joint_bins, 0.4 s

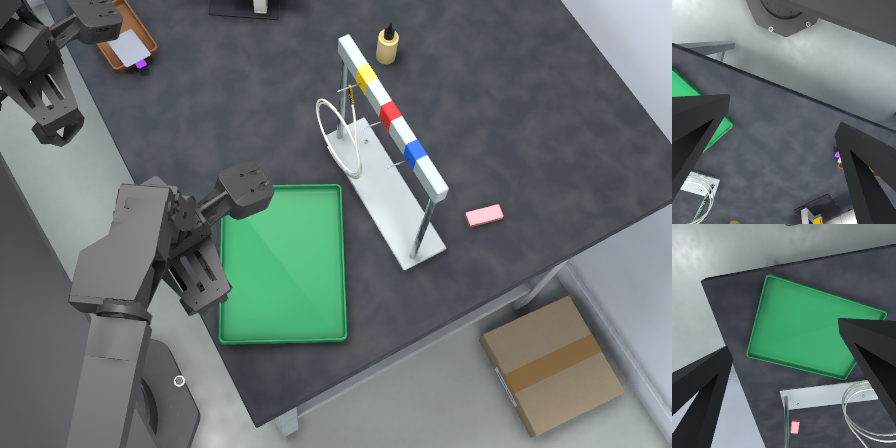R joints 51 7 82 -4 88 50, 323 -162 248, 7 -1 -100, -2 100 -1, 66. L joints 60 18 62 2 100 63, 274 83 277, -3 -1 -100, -5 100 -1, 66. Camera 282 -471 1105, 23 29 -93, 84 -54 3

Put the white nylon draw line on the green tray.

136 150 119 83 94 134 255 128 128 128 128 128 128 255
